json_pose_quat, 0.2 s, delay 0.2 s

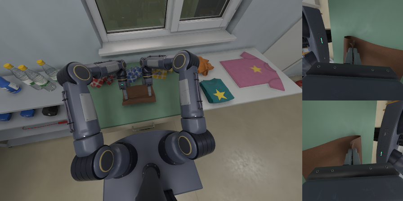R 451 -77 798, -65 0 -76, -76 0 65, 2. L 452 99 798, -65 0 -76, 76 0 -65, 2. Base. Head -10 60. Camera 40 -12 1432, 49 -9 -87, -18 -98 0
{"right": {"position": [0.451, -0.077, 0.798], "rotation": [0.243, 0.662, -0.665, -0.245], "gripper": 0.002}, "left": {"position": [0.452, 0.099, 0.798], "rotation": [0.246, -0.663, -0.663, 0.245], "gripper": 0.002}, "base": [0.000, 0.000, 0.000], "head": [-0.178, 1.051]}

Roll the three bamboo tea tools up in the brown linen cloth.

{"right": {"position": [0.457, -0.078, 0.794], "rotation": [0.265, 0.653, -0.658, -0.265], "gripper": 0.017}, "left": {"position": [0.458, 0.100, 0.795], "rotation": [0.265, -0.655, -0.656, 0.266], "gripper": 0.017}}
